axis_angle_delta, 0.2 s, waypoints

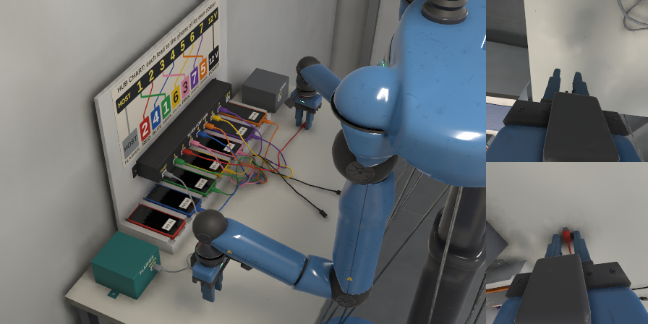R 458 -556 793, 0 0 -100, -99 12 0, 27. L 370 263 892, 0 0 -100, 1 -100 0, 27. Base. Camera -89 1055 2106, 33 -68 -66, -90 -44 1

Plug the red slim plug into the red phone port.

right position: 0.0 0.0 0.0; gripper: 0.0
base: 0.0 0.0 0.0
